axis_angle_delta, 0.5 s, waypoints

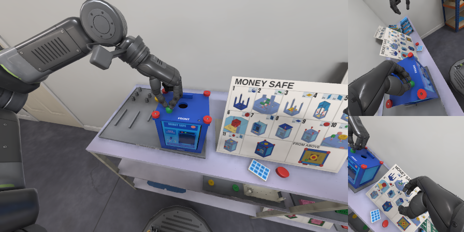R 323 -257 324, 25 7 -97, 93 25 26, 40, tips 15 19 124, 24 74 126, 6 74 125, -10 40 66, -21 39 59. L 417 95 236, 1 -1 -100, -19 98 -2, 2, tips 15 -39 124, 24 -56 126, 6 -54 125, -10 -40 66, -21 -39 60. Base. Head 12 38. Camera 154 16 470, 67 16 -73, 20 -98 -3

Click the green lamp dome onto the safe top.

right position: -0.1 -0.1 0.0; thumb: 0.0 0.0 0.0; index: 0.0 0.0 0.0; middle: 0.0 0.0 0.0; ring: 0.0 0.0 0.0; little: 0.0 0.0 0.0
left position: -0.2 0.0 -1.7; rotation: 0.12 0.99 -0.05 0.6; gripper: 0.0; thumb: 0.1 -1.0 -0.3; index: -0.1 0.7 -0.2; middle: 0.0 0.5 -0.2; ring: 0.0 0.0 -0.3; little: 0.0 0.0 -0.2
base: 0.0 0.0 0.0
